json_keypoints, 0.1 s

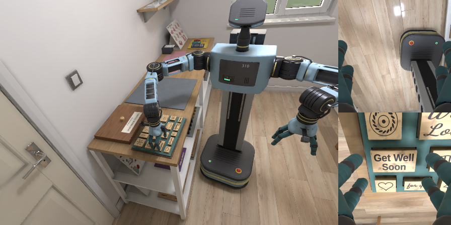R 537 -302 65, 0 0 -100, -99 -12 0, 76, tips 18 -47 131, 19 46 131, -19 46 131, -19 -46 132. L 431 286 181, 0 0 -100, 0 -100 0, 112, tips 19 66 131, 19 -66 131, -19 -66 131, -19 66 131. Base. Camera 1023 110 777, -65 -42 -64, -45 88 -12
{"right": {"points": [536.3, -301.4, 184.9, 584.3, -295.7, 64.9, 488.7, -307.5, 64.8], "thumb": [18.5, -46.7, 131.0], "index": [18.6, 45.8, 131.4], "middle": [-18.6, 45.9, 131.4], "ring": [-18.6, -46.2, 131.6]}, "left": {"points": [431.4, 286.5, 300.6, 431.1, 220.6, 180.6, 431.1, 352.3, 180.5], "thumb": [18.6, 66.1, 131.0], "index": [18.6, -66.1, 131.0], "middle": [-18.6, -66.1, 131.0], "ring": [-18.6, 66.1, 131.0]}, "base": [0.0, 0.0, 0.000]}

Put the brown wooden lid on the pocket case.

{"right": {"points": [536.6, -300.8, 211.8, 584.5, -295.1, 91.8, 488.6, -307.0, 91.9], "thumb": [18.5, -47.4, 130.9], "index": [18.6, 45.7, 131.3], "middle": [-18.6, 45.8, 131.3], "ring": [-18.6, -46.2, 131.5]}, "left": {"points": [431.5, 286.8, 300.5, 431.3, 220.8, 180.6, 431.2, 352.5, 180.4]}, "base": [-0.1, -0.1, 0.000]}
